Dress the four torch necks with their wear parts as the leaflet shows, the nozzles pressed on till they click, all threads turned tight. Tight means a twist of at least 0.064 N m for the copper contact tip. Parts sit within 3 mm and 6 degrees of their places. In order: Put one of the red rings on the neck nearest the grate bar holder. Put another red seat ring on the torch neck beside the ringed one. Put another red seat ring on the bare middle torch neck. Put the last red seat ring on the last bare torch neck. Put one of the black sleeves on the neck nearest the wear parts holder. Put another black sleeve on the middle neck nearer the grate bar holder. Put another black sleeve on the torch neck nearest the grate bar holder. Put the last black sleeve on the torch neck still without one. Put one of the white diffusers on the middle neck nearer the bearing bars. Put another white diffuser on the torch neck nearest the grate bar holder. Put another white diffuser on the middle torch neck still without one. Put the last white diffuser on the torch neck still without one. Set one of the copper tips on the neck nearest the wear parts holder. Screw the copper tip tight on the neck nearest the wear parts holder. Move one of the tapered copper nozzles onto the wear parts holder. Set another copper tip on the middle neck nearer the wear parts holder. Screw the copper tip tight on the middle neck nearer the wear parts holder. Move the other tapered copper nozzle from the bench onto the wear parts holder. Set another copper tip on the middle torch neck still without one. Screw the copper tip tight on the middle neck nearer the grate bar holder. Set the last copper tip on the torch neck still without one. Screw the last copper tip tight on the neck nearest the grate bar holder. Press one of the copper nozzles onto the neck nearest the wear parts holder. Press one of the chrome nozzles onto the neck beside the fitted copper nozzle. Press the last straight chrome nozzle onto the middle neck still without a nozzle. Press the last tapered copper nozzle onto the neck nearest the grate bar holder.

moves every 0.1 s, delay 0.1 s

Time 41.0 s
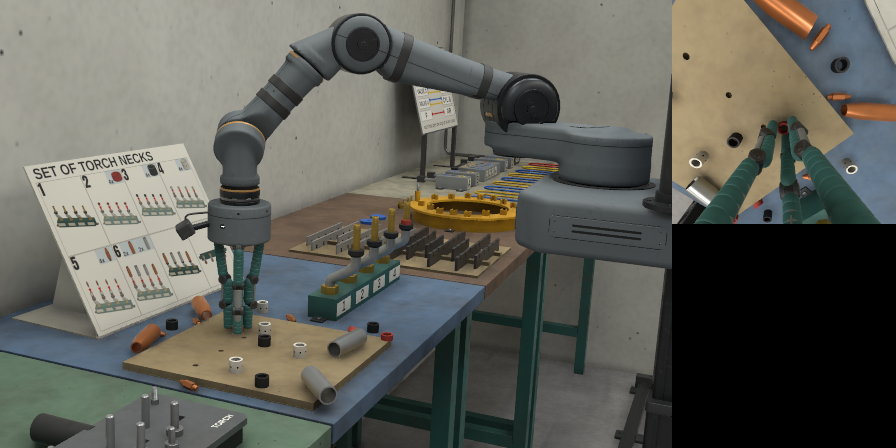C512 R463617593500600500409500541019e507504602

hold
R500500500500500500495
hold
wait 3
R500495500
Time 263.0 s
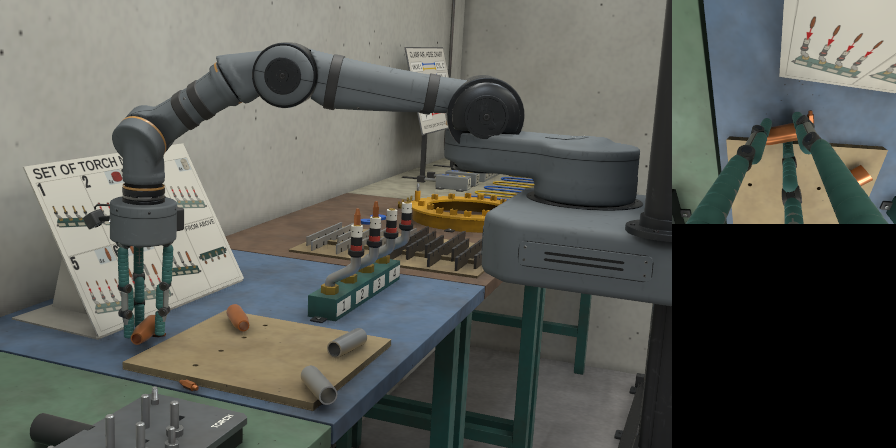C512 R428614580498600501460498592039e482516576

R536497497
R538499497
R535499498
R525503498
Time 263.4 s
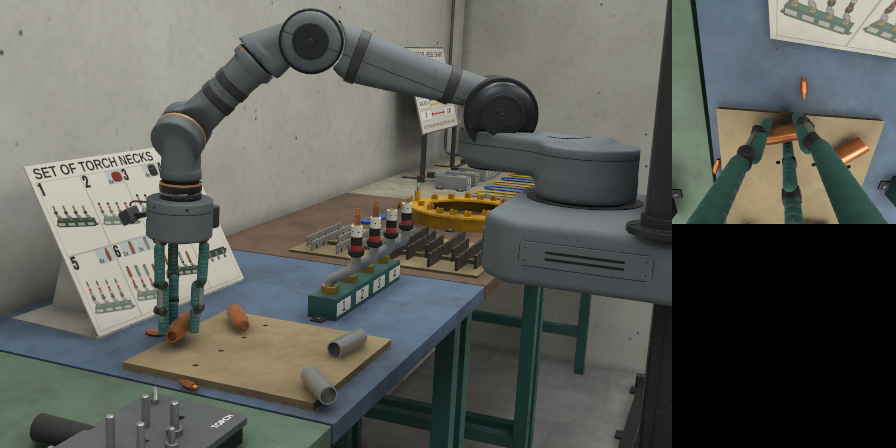C512 R443613579497600501460498592039e490504578

R515506499
R507507499
R502506500
R500503500
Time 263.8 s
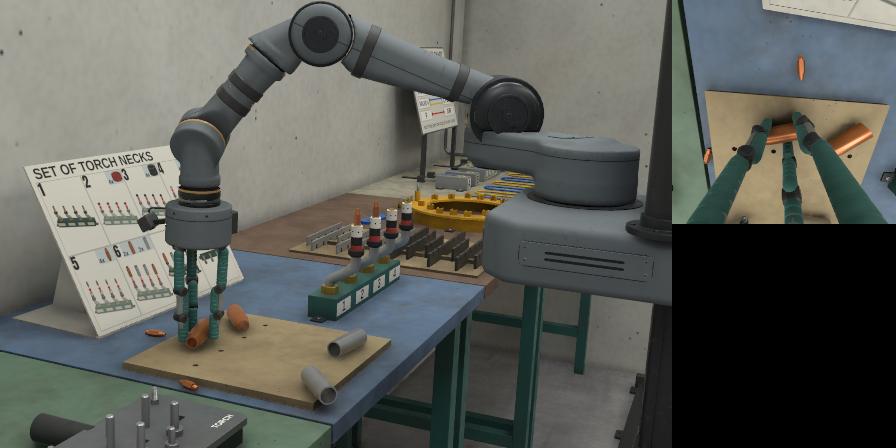C512 R449616578498600501460499592039e494501579

hold
R500500500
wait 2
R500500500500500500512
hold
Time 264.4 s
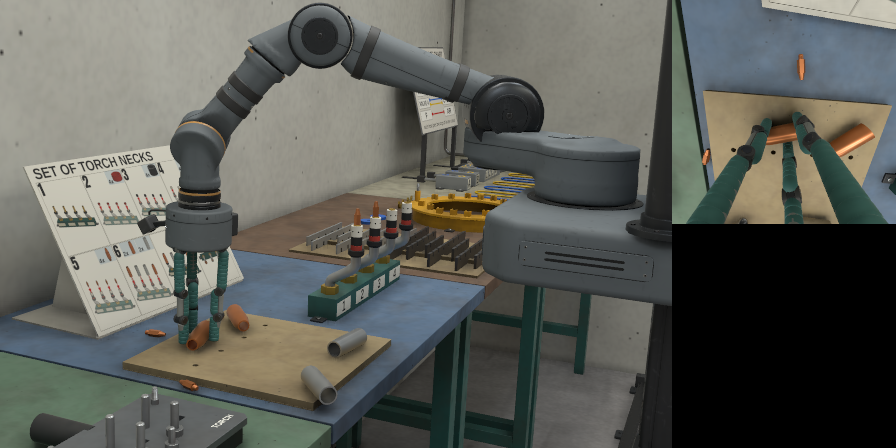C512 R449616579498600501460499592039e493502579

hold
hold
hold
hold
